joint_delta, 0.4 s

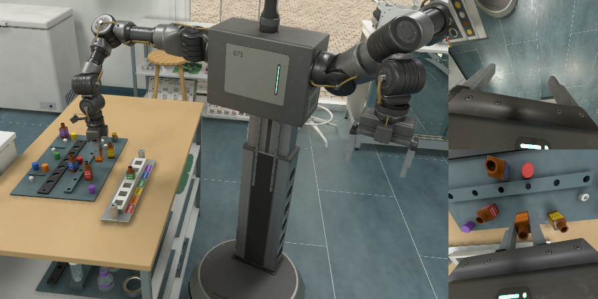R joints 78 91 -118 107 -52 -11 -18, 263 -592 88, 1 0 -100, -87 -50 0, 27. L joints -20 137 25 110 -69 39 137, 435 436 482, 0 0 -100, 0 100 0, 110. Torso joints 851. Base. Camera 1307 474 990, -77 -37 -52, -46 89 4

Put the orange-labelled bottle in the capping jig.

R517372517595437436752491 L501498500502500499501500 B500500500
